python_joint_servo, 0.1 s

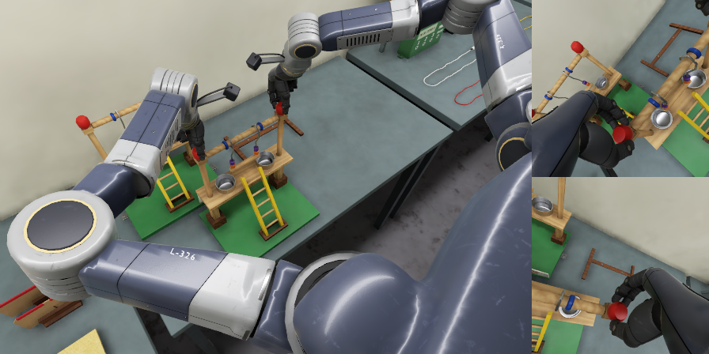R joints 21 107 -108 76 88 -68 72, 583 -99 366, -22 7 -97, 94 -26 -23, 22, tips 12 29 124, 25 65 125, 5 67 125, -10 43 56, -22 42 51. L joints 36 100 -98 79 90 -63 29, 576 150 366, -23 6 -97, -93 28 23, 22, tips 18 -30 124, 25 -66 125, 5 -68 125, -10 -43 56, -22 -42 51. Torso joints 816. Base. Camera 75 316 951, 48 -34 -81, -59 -81 -1
right.servo_j([0.375, 1.860, -1.884, 1.329, 1.531, -1.190, 1.260])
right.gripper.move(0.022)
right.move_thumb(0.012, 0.029, 0.124)
right.move_index(0.025, 0.065, 0.125)
right.move_middle(0.005, 0.067, 0.125)
right.move_ring(-0.010, 0.043, 0.056)
right.move_little(-0.022, 0.042, 0.051)
left.servo_j([0.621, 1.742, -1.710, 1.380, 1.575, -1.099, 0.504])
left.gripper.move(0.022)
left.move_thumb(0.018, -0.030, 0.124)
left.move_index(0.025, -0.066, 0.125)
left.move_middle(0.005, -0.068, 0.125)
left.move_ring(-0.010, -0.043, 0.056)
left.move_little(-0.022, -0.042, 0.051)
torso.move(0.816)
base.move(0.000, 0.000, 0.000)

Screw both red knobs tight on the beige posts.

right.servo_j([0.368, 1.860, -1.885, 1.321, 1.535, -1.200, 1.260])
right.gripper.move(0.026)
right.move_thumb(0.012, 0.027, 0.124)
right.move_index(0.025, 0.068, 0.125)
right.move_middle(0.005, 0.070, 0.125)
left.servo_j([0.622, 1.743, -1.710, 1.378, 1.577, -1.103, 0.503])
left.gripper.move(0.006)
left.move_thumb(0.019, -0.051, 0.117)
left.move_index(0.022, -0.054, 0.121)
left.move_middle(0.005, -0.056, 0.121)
left.move_ring(-0.011, -0.043, 0.055)
